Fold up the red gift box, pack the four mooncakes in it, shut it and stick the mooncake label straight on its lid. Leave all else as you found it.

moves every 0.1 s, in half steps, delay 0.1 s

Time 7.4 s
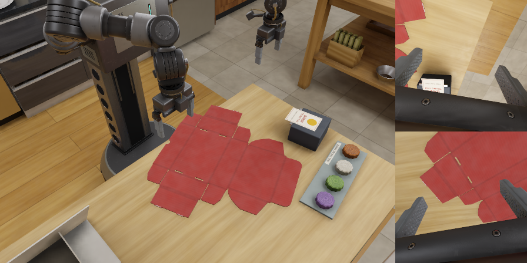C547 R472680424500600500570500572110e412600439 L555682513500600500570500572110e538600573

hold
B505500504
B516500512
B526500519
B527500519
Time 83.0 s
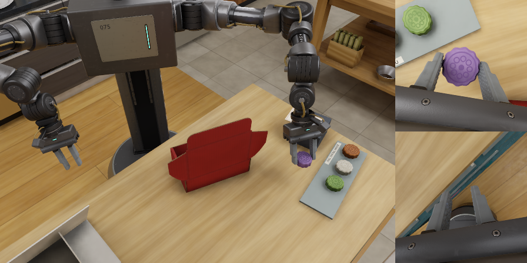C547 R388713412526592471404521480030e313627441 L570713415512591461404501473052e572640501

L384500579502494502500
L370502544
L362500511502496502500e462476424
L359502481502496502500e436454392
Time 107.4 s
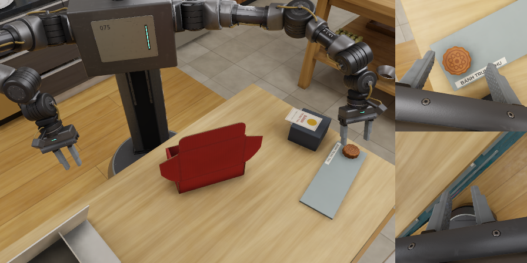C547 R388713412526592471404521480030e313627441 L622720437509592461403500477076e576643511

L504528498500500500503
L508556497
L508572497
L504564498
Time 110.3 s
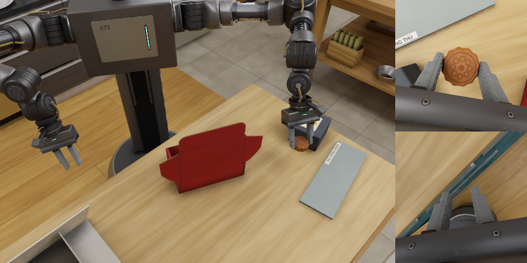C547 R388712412526592471404521480030e313627441 L569712428511592461404500473052e577638514

L356500511500498500500e476478444
L355500514e466470431
L357500515502498502500
L355500516502498502500
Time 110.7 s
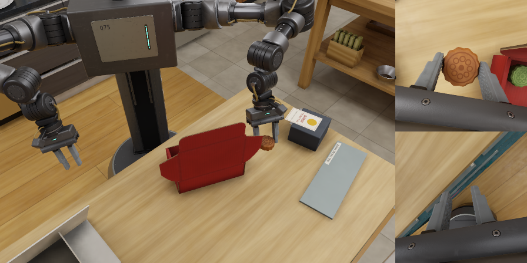C547 R388712412526592471404521480030e313627441 L542712430512591461404500472052e572635504

L355502516500496502500e427460397
L357502515e404442392
L371500514
L395498511502498500500
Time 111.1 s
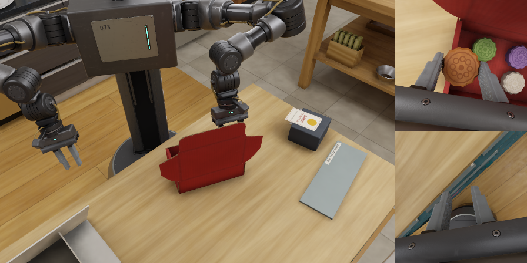C547 R388712412526592471404521480030e313627441 L514712433512591461405500470052e559627485

L434500507
L470500503
L494500503
hold
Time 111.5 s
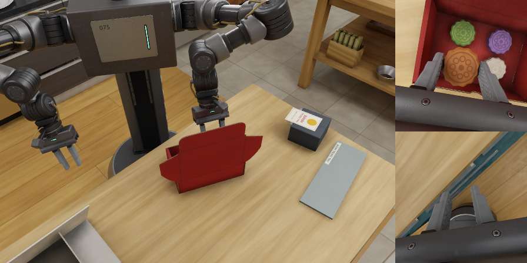C547 R388713412526592471404521480030e313627441 L502712435513592462405500469052e546622473

hold
L500520500
L500544498
L500572500
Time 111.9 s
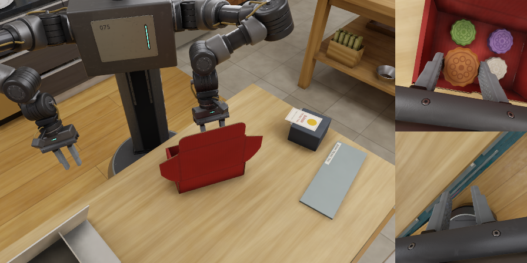C547 R388712412526592470404521480030e313627441 L502715435512592462405500469052e546623473

L500584500e500562478
L500580502e500560482
L500564500e501548488
L500544502e499532492
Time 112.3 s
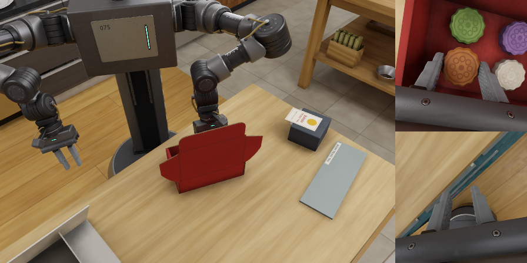C547 R388713412526592471404521480030e313627441 L502730435512592462405500469052e545634468

L500528500
L500512500
hold
hold
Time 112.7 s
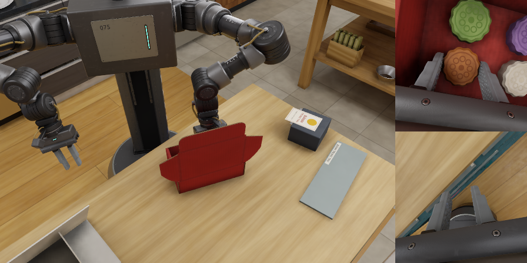C547 R388712412526592470404521480030e313627441 L502735435512592462405500469052e545639467

R524492497496486498540 L500502500500500500524
R550482497491470495540 L500496502
R584470493485450492540 L498474504
R604460491481438490540 L499444506
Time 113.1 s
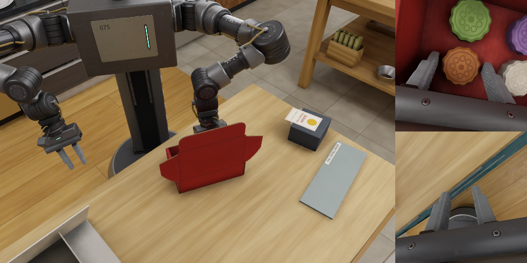C547 R394710411532590471408522467040e315627441 L502734435512592462405500469072e545639467

R618456491479430488529e538498482 L499406510500502500500
R620454491476428486500e544498481 L507384513498508502500
R622454491476426486500 L534386512492528505500
R624454493476426486500 L562404511487550507500
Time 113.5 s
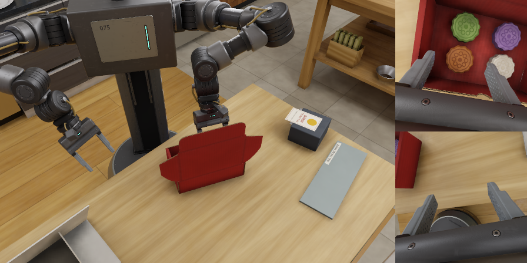C547 R416702409551583478435520426076e322627437 L503716437510591461404499473076e547627472

R622456493478428486500 L585432509485564510500
R618458489478432486500 L593450504483570510500
R614464476480438482500 L595458502481574510500
R610472460484446478500 L595456500479578510500
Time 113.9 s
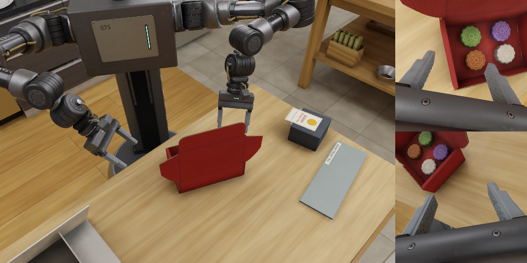C547 R443693407566575496484509402076e339629431 L521702438482586452403492522076e576635514

R592484454489460475500 L595456500479578510500
R572492456494472479500 L594456496477578511500e513522567
R541498471497486486500 L572462476475572515500
R517498486497494492500 L541468449474564517500
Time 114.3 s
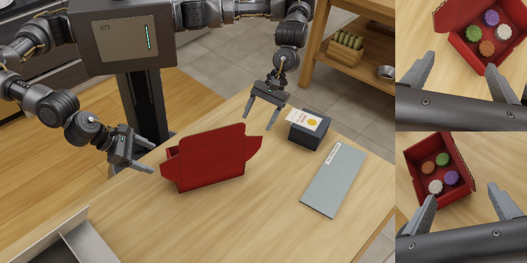C547 R457691399574566507506505400076e349633428 L537694438455578456423491564076e580642529

L507480433477548514500
L487490431481532512500
L483496452489516509500
L492500479494506505500
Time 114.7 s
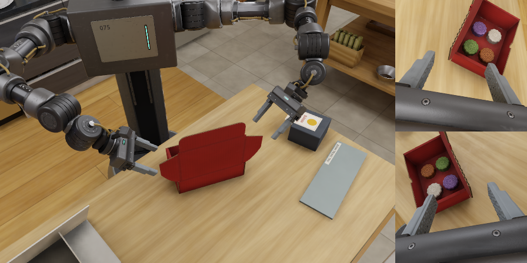C547 R458691398576565508507504400076e351635428 L539691425435566463446495584076e578639519

hold
hold
hold
hold
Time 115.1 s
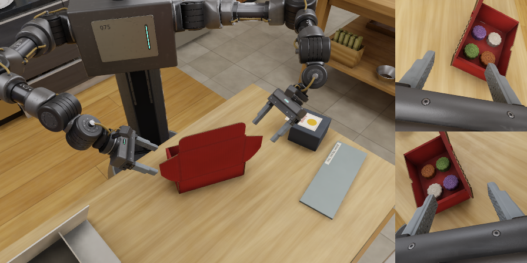C547 R458691398576565508507504400076e351635428 L538691424434565462448496585076e577640516

hold
R498500500
hold
hold
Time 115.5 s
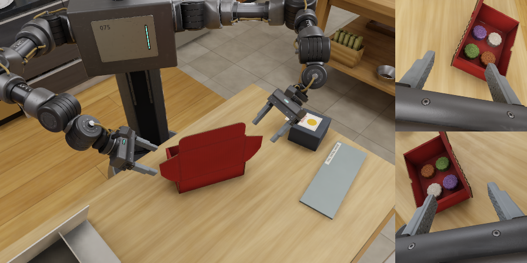C547 R458691398576565508507504400076e351635428 L538691424434565462447496585076e577640516

hold
R516516502500500500460 L483514492500500500460
R535530504500500500460 L468528481500500500460
R547542505500502502460 L459540474500500500460
R542540501500502502460 L463540476500500500460
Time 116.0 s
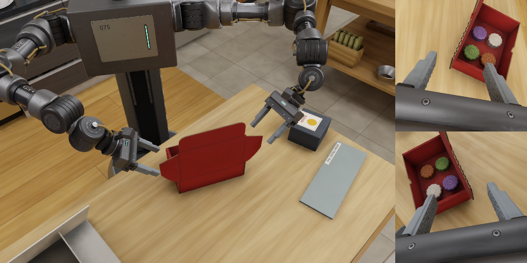C547 R462694399576565508507504400061e356638427 L534694422434565462447496585056e577641513

R526526503500500500460 L474526487500500500460
R510510503500504500461 L487508495500498500466
R503500508500522500500e490492501 L492498503500478500500
R501498514500544502500e478486502 L491498509500456498500
